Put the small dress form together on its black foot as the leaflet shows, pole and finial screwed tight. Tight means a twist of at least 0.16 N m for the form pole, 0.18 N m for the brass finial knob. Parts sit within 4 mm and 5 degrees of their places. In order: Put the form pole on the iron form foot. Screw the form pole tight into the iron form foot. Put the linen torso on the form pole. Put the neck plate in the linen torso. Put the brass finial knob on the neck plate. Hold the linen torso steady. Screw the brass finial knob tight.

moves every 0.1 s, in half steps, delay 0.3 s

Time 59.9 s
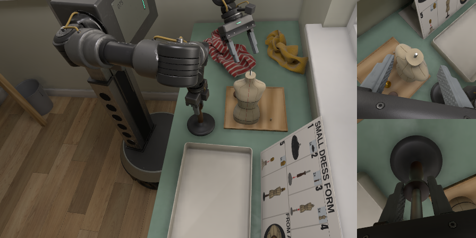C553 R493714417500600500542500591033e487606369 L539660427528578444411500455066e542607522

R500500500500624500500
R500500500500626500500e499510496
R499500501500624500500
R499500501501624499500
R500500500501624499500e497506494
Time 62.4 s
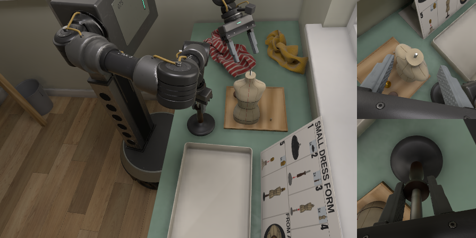C553 R493715417500600500422500562036e485618364 L539660427528578444411500455066e542607522

R500500500500454500500
R500500500500410500500
R500500500500382500500e501492501
R499500501500376500500
R499498501500374500500e504484507
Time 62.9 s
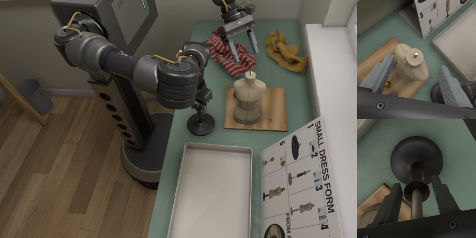C553 R493715417500600500415500553045e485618364 L539660427528578444411500455066e542607522

R499498501500376500500
R500500500500376500500
R499502499500376500500
R500500500500376500500e503490506
R500498500501376499500
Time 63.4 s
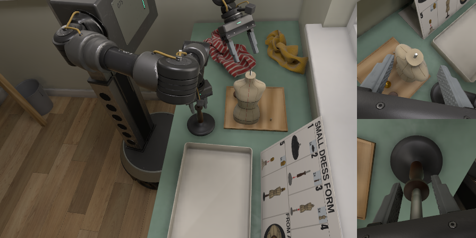C553 R493714417500600500411500454045e486615365 L539660427528578444411500455066e542606522

R500498500500376500500
R500500500500376500500e503488506
R500500500500374500500
R500500500500376500500
R500500500500376500500
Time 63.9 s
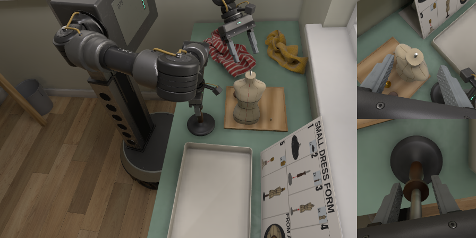C553 R493714417500600500496500400045e486613365 L539660427528578444411500455066e542607522

R499500501500376500500e503490506
R500498500500376500500
R500498500500376500500e503482506
R500500500500376500500
R500500500500374500500
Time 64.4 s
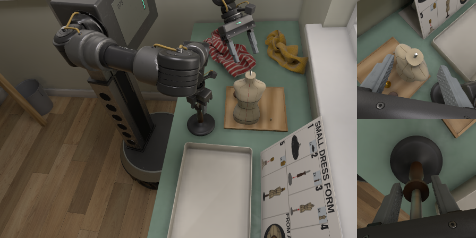C553 R493715417500600500584500446045e487611367 L539660427528578444411500455066e542607522

R500500500500374500500
R500500500500376500500e501488504
R499500501500376500500
R499500501500384500500
R500498500500420500500
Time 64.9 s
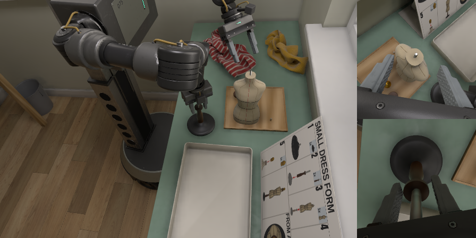C553 R493714417500600500589500546045e487608368 L539660427528578444411500455066e542607522

R500500500500466500500
hold
hold
hold
R500500500500500500484
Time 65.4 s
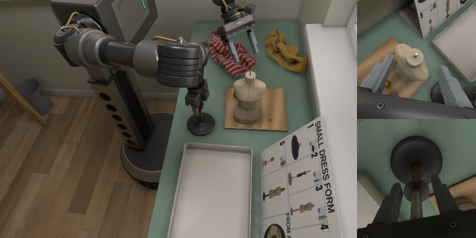C553 R493715417500600500542500591045e488607369 L539660427528578444411500455066e542607522

hold
hold
hold
R500500500500524500500
R500500500500566500494e500500500
R499500499500602500500
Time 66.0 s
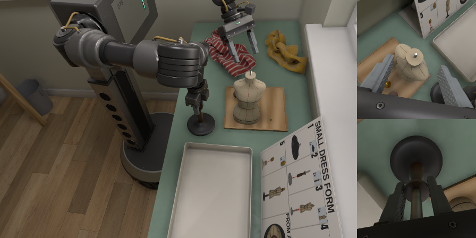C553 R493715417500600500542500591033e488607369 L539660427528578444411500455066e542607522

R500500500500618500500
R500500500500620500500
R500500500500620500500e499510496
R500500500500618500500
R500500500500618500500
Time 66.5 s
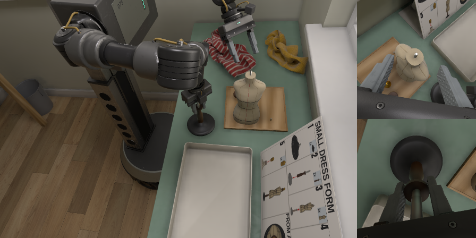C553 R493715417500600500589500545033e487608369 L539660427528578444411500455066e542607522

R500500500501618499500e497506494
R500500500501620499500
R500500500501620499500
R500500500500620500500
R500500500500618500500
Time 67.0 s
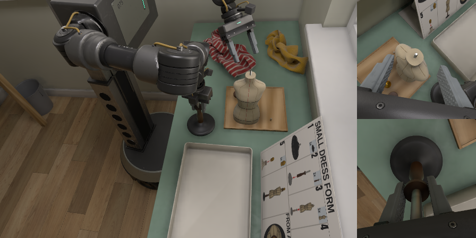C553 R493715417500600500587500450033e487610367 L539660427528578444411500455066e542607522

R499500499500620500500e497508494
R499500499500618500500
R500500500500618500500
R500500500500618500500e499506496
R500500500501620499500
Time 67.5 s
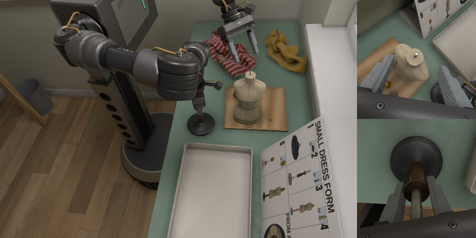C553 R493715417500600500504500400033e486613366 L539660427528578444411500455066e542607522

R500500500501620499500
R500500500501620499500e496506493
R500500500501618499500
R500500500501618499500
R500500500500500500500
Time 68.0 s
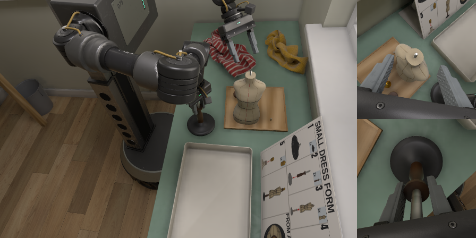C553 R493715417500600500418500443033e486615365 L539660427528578444411500455066e542607522

hold
hold
hold
hold
R499500501500500500500
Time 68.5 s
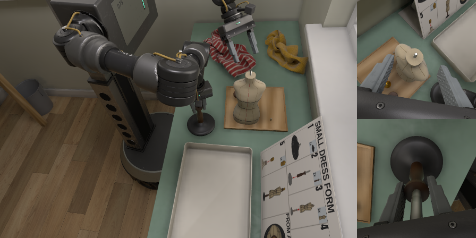C553 R493715417500600500405500469033e486616364 L539660427528578444411500455066e542607522

R499502501500510500500
R499504501500520500500e501500501
R499504501500528500500
R499504501500528500500
R499504501500520500500
hold
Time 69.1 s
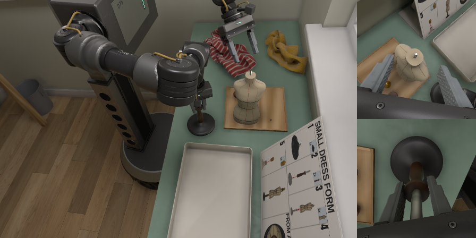C553 R493715417500600500403500476033e486616364 L539660427528578444411500455066e542607522

hold
hold
R500500500500500500500
hold
hold
hold
R500500500500500500521
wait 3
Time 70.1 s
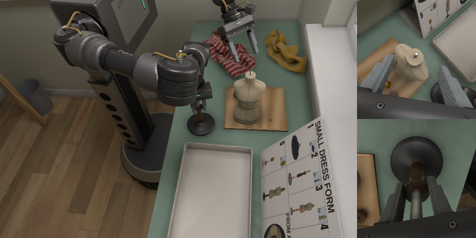C553 R493715417500600500401500486033e486616364 L539660427528578444411500455066e542607522

hold
hold
R499494501500496500500 L500504497
R499480501500484500500 L504518490
R500456500500464500500 L509534483
R500426500500438500500 L514552475
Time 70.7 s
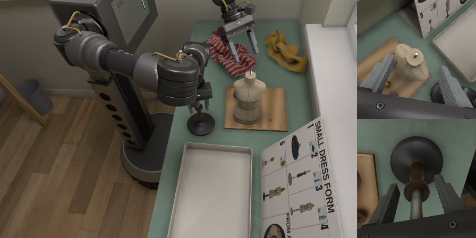C553 R493715417500600500401500486054e486616364 L539660427528578444411500455066e542607522

R500404500500420500500 L516560470500500500497
R499394496499410501500 L514556472
R494398486501408499500e462410479 L511544477
R486406472511412492500e428428439 L507532484
R479414456520416486503e393450400 L503522489500500500460
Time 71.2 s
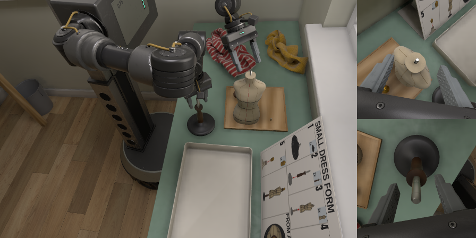C553 R493702417501600500413501451054e484605364 L542669422528578444411500455066e542614519

R472416440526416480500 L501512490500500500460
R468416430526414475500 L499504493500500500460
R468418430526414469500 L499502499500500500490
R469414432523414463504 L500502500500500500490
R469414432519414459500 L501502501500500500490
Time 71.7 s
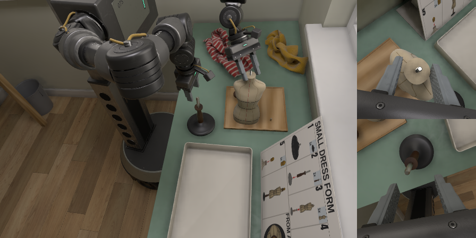C553 R490679409506599512469514406054e464590347 L544677418528578444411500455037e541619516

R471414431517416455505
R469414429516418451500e343536466
R471416431513424448500
R471420436512430446500
R476430445509442452500
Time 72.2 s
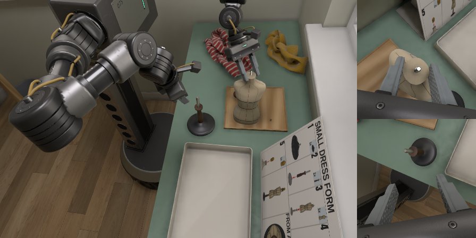C553 R482658392518590539545528415059e422595325 L543677418528578444411500455037e541619516

R483446457507456462500
R492466474503472475500
R497486489
hold
hold
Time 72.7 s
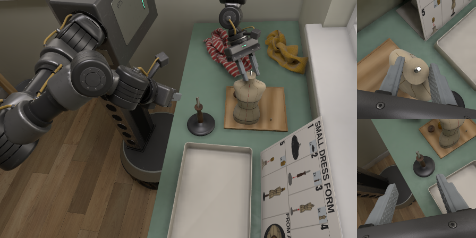C553 R475640377527576559588505454059e397604322 L543677418528578444411500455037e541619516

hold
hold
L500482500
L500462500
L494430497
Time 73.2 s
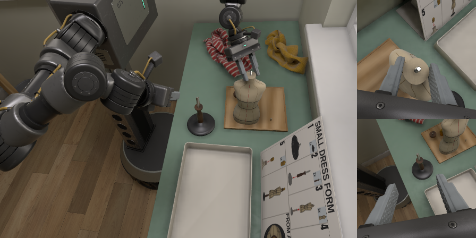C553 R475638376527574561591501459059e395604322 L543677418528578444411500455037e541619516

R499498501 L483410500500502500500
L467392498499504499500
L455388497499504499500e484404493
L442390495499506499500e476392490
L436394495499506499500e466382491
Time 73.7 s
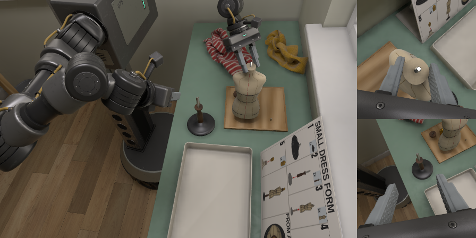C553 R475638376527575561591501458059e395604322 L542664418527578444410500456037e541612515

L428398495500506500500e460386491
L419404495500506500500e458402486
L410414494499508499500e452406486
L402428492499506499500e445410481
L394446492499506499500e442422473
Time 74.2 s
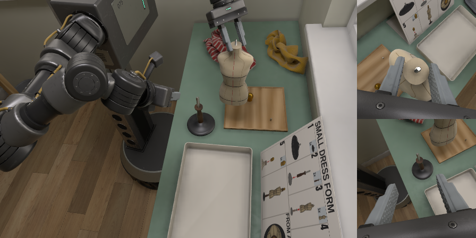C553 R475638376527575561591501458059e396604322 L527638417525578443408500460037e534586512

L390466494500504500500
L404488494500504500500
L425508495500504500500
L455524497
L477528500
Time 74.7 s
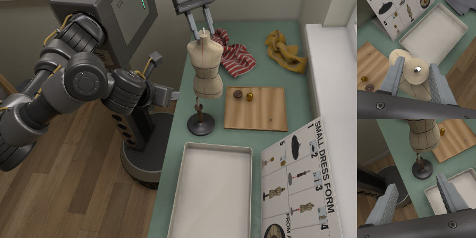C553 R475638376527575561591501458059e396604322 L502624415522578442407500464037e522567506

L493520501
hold
hold
hold
L500500503
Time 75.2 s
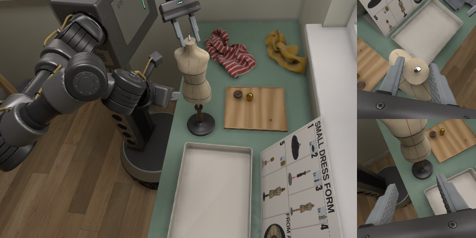C553 R475638376527575561591501458059e395604322 L494629414522578441406500466037e518566500

L503502506
L504504504
L503508503
L500510503
L499510501
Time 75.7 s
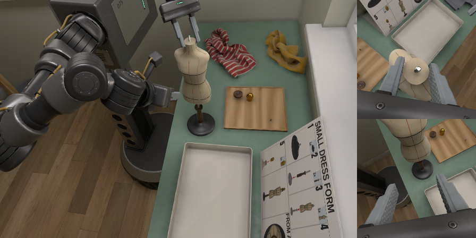C553 R475638376527574561591501458059e395604322 L494630414522578441406500466037e518567500

L499510501
L500510500
L501510501
L500510503
L499512501
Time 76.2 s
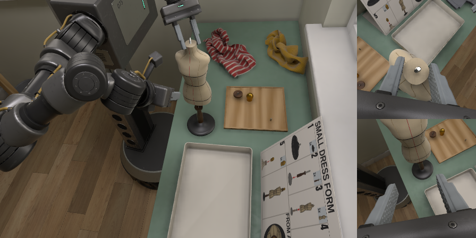C553 R475638376527574561591501458059e395604322 L494632415522578441406500466037e519568499

L499512501
L500510500
L499510501
L499510501
L500510503
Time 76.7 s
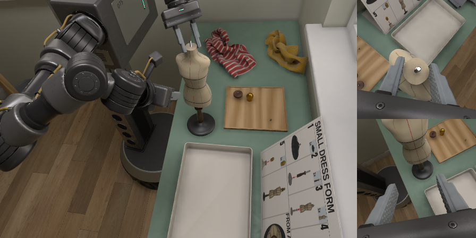C553 R475638376527575561591501458059e395604322 L494635415521578441406500466037e520570498

L501510501
L501510501
L500512500
L499512501
L499510501
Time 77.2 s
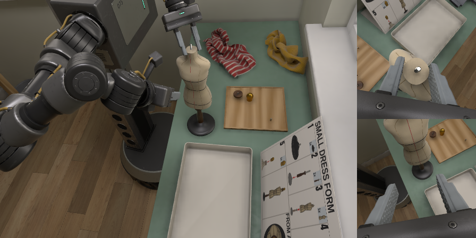C553 R475638376527575561591501458059e395604322 L494638415521578441406500466037e521572498

L499510501
L500510503
L500510503
L501510501
L500510500
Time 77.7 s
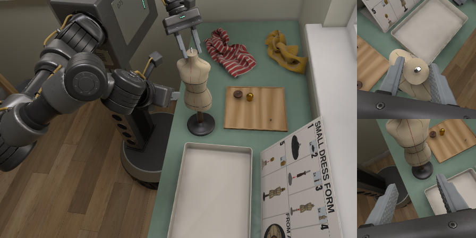C553 R475638376527575561591501458059e395604322 L494641415522578441406500466037e521573497

L499512501
L499510501
L499510501
L500510500
L500512503
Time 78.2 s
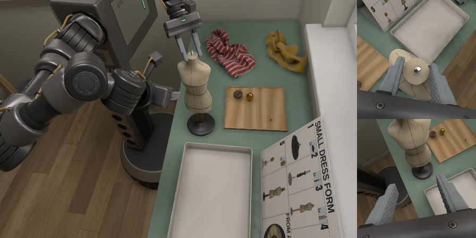C553 R475638376527575561591501458059e395604322 L494644415521578441406500466037e522575496

L500510503
L500508503
L500498500
hold
hold
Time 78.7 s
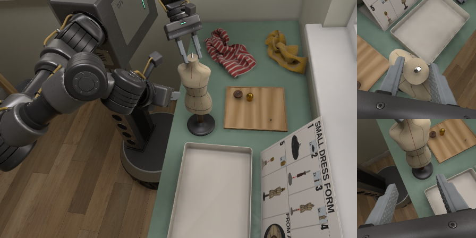C553 R475638376527575561591501458059e395604322 L494646415522578441406500466037e522577495

hold
hold
hold
L501500501500500500527
hold
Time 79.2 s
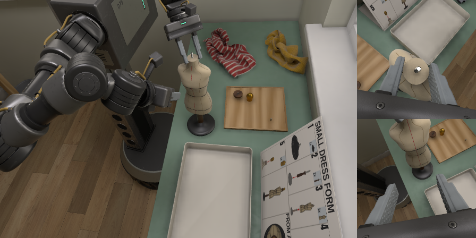C553 R475638376527574561591501458059e395604322 L494646414521578441406500466037e522577495

hold
hold
hold
hold
L499492504
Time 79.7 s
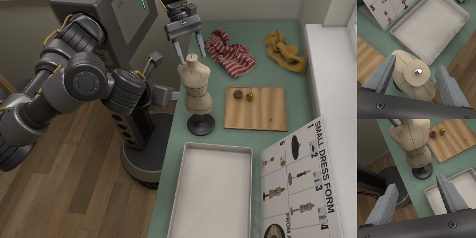C553 R475638376527575561591501458059e395604322 L494646415521578441406500466064e523577495

L494474511
L493456521e481444530
L491440531e477428542
L494446537500498500500e478436544
L497466540500494500500e488462531
L508504542500486500500
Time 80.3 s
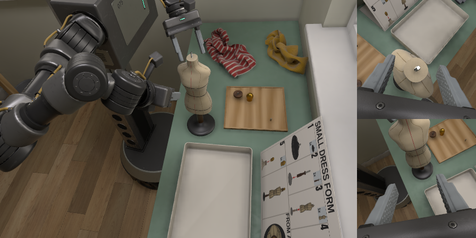C553 R475638376527574561591501458059e395604322 L494642416521578441406500466064e521573497

L518536550500480500500
L526566558501472501500e486488494
L533586568501466501500e482492481
L536596568501464501500e476496464
L541604564501464501500e476512448
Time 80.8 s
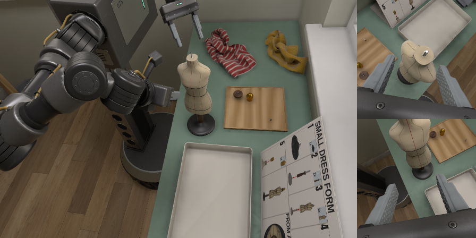C553 R475638376527575561591501458059e395604322 L494638426526578443409500458064e518564504

L546608555503464500503e482530433
L549608547503462500500e488554425
L551610540503460500500
L552610533500458500500
L552614527500458500500
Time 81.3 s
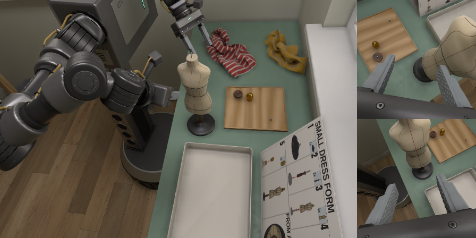C553 R475638376527575561591501458059e395604322 L503661442541578453425499434064e514565495

L554614523500460500500
L555612516501462499500
L556614512501462501500e514602475
L555612507501462501500e516600485
L552606507500464500500e525604503
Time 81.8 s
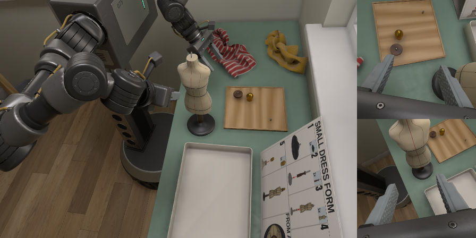C553 R475638376527575561591501458059e395604322 L516688450553579470451499413067e516586479

L544590507500470500500e530608513
L534566506500478500500
L521542504500486500500
L508520503
hold
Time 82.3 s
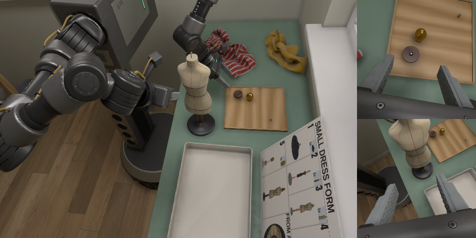C553 R475638376527575561591501458059e395604322 L528714452560579487479500402067e521612477

hold
hold
L507512499
L516528496501500501497e513530516
L525548495e518554527
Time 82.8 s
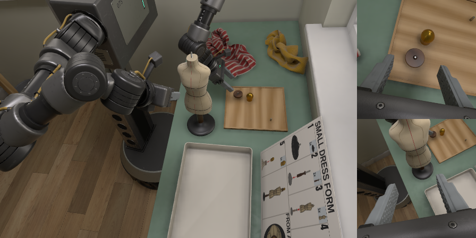C553 R475638376527574561591501458059e395604322 L531720452560579491485500401067e522618478

L530560493e527574541
L530558496e522574543
L525548497e520562540
L518534496e513544530
L513524499e508532523
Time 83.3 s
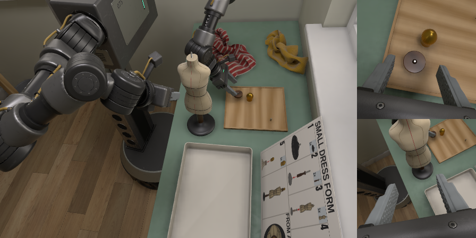C553 R475638376527574561591501458059e395604322 L535728451560580492486501401064e525627483

L507512499e504518513
hold
hold
L500500500500500500460
L500500500500500500460
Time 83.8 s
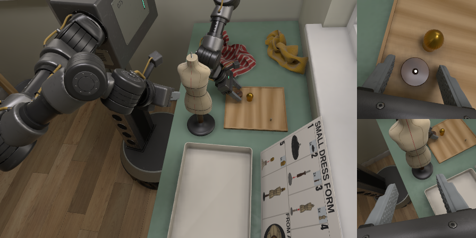C553 R475638376527575561591501458059e395604322 L540736451560580492486501401064e528638489

L500502500500500500460
hold
L500500500500500500460
L500500500500500500490
L500500500500500500490
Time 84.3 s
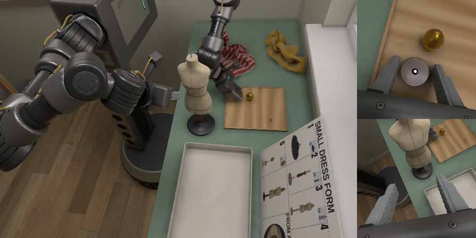C553 R475638376527575561591501458059e396604322 L540737451560580492485501401041e528638489

L500500500500500500490
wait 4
L500482500
L500460500
L496430499500504500500
L490412496500510500500e510426499
L480396489500520500500e507394490
L472388486500526500500e500384492
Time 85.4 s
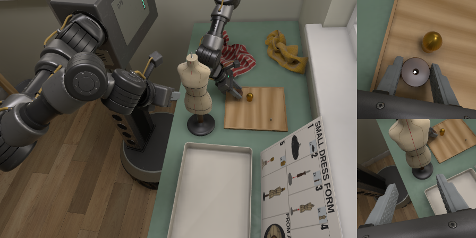C553 R475638376527575561591501458059e395604322 L540732450560580491485500401041e529633490

L466384483500532500500e497382500
L466384483500534500500e490370507
L465384481500534500500e486370514
L462386481501534501500e486384525
L458386480501534501500
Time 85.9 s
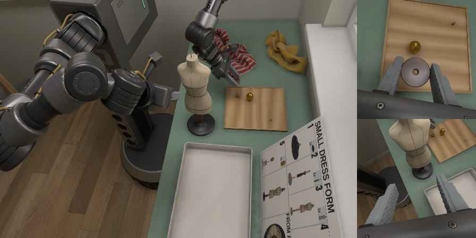C553 R475638376527574561591501458059e395604322 L535709448558579481469500405041e530612489

L456388478500534500500
L452388477500536500500
L448390476500536500500
L445392473500536500500
L439394473499536501500e477426545
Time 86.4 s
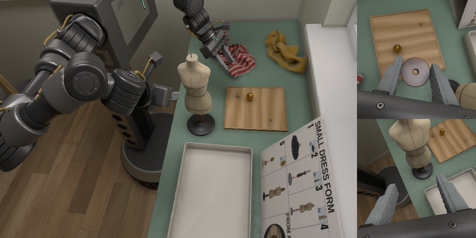C553 R475638376527574561591501458059e396604322 L524678442549579464441500419041e526581497

L437400473501534501500
L432402471501532501500
L428404467500532500500
L427408466499532501500
L429420468499530501500
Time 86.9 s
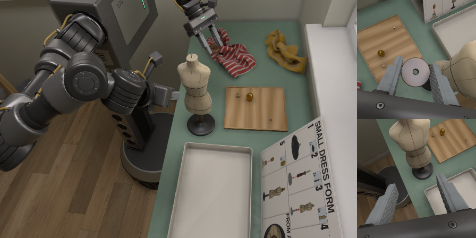C553 R475638376527574561591501458059e395604322 L512655437538580453422501438041e521566505

L437434470499528501500
L454462473500522500500e482482498
L470486473500514500500
L486508474500508500500
L497518477
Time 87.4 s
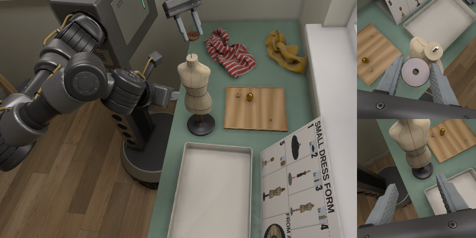C553 R475638376527574561591501458059e395604322 L495634429525580445408500460041e514556510

L503516486
hold
L500500500
hold
hold
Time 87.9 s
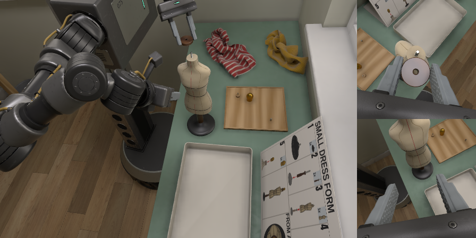C553 R475638376527575561591501458059e395604322 L491635423521580443406501467041e513557506

L501500499
L503500494
L503502492
L504502490
L504502490
